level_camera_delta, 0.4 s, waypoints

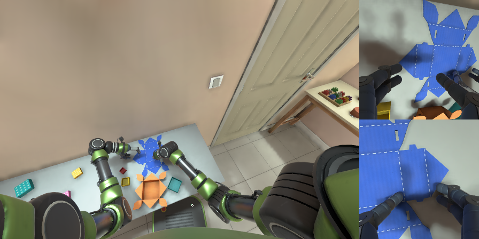R -114 880 330, 4 96 29, 97 -11 22, 58, tips 0 -37 145, 12 38 146, -12 38 146. L -306 825 319, 30 95 8, 92 -31 25, 59, tips 0 39 145, 12 -38 146, -12 -38 146. Base. Camera 903, 0 81 59, 100 0 0

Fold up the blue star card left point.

R516508501500500497506t500494502i500500500m500500500 L512503503500500497501t500500500i500500500m500500500 B500500500
